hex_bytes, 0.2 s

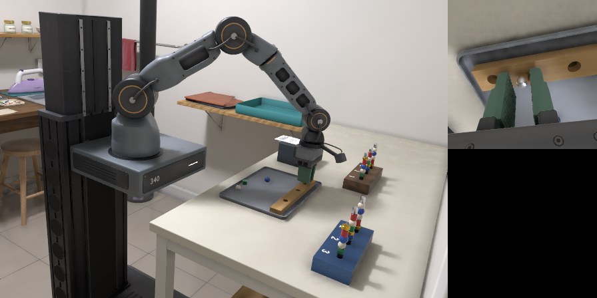R 289 434 1082, -1 100 0, -55 0 -84, 20. Base. Camera 477, 3 32 95, 100 -8 0

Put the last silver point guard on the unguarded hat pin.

7FF7FF845800800800C97800800800
